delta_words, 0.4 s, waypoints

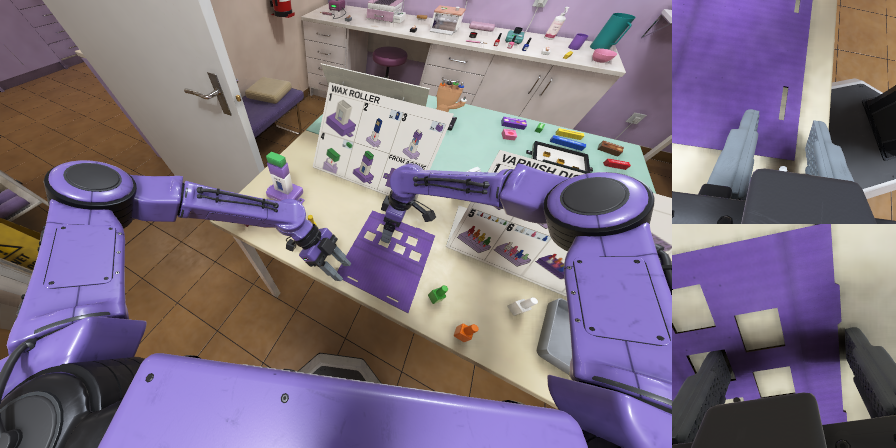R 181 625 430, 0 100 0, 48 0 88, 94. L 14 608 274, 62 71 -34, -48 0 -88, 40. Base. Head 7 55. Camera 1437, 0 82 58, 100 0 0

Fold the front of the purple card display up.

R down 3 tipaway 0 L near 1 tipaway 0 B500500500
